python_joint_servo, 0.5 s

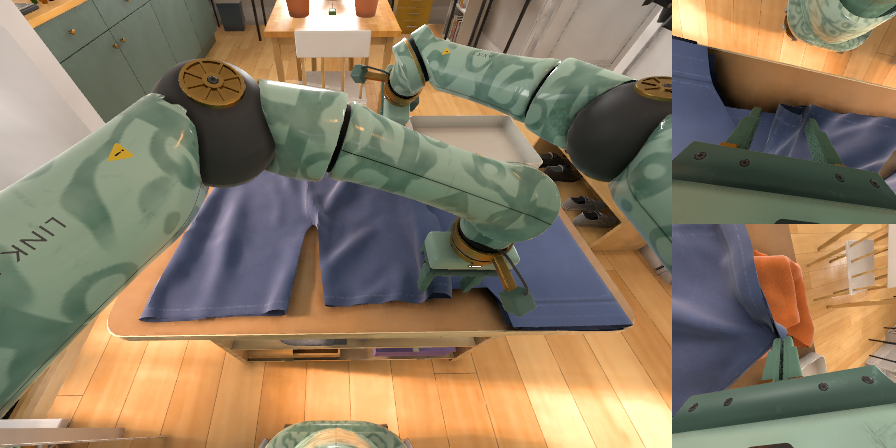R joints 103 13 -99 50 -118 63 -63, 767 -108 108, 54 11 -83, 84 -3 54, 2. L joints 110 -23 -109 75 128 -84 118, 378 -183 44, 0 0 -100, 1 100 0, 62. Torso joints 237. Base. Head 0 53. Camera 185 0 462, 61 0 -80, 0 -100 0
right.servo_j([1.796, 0.219, -1.732, 0.874, -2.055, 1.095, -1.105])
right.gripper.move(0.002)
left.servo_j([1.923, -0.409, -1.909, 1.306, 2.226, -1.458, 2.064])
left.gripper.move(0.062)
torso.move(0.237)
base.move(0.000, 0.000, 0.000)
head.move(0.001, 0.919)

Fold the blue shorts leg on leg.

right.servo_j([1.799, 0.221, -1.732, 0.875, -2.055, 1.096, -1.104])
right.gripper.move(0.003)
left.servo_j([1.894, -0.409, -1.900, 1.296, 2.198, -1.475, 2.074])
torso.move(0.235)
head.move(0.001, 0.918)
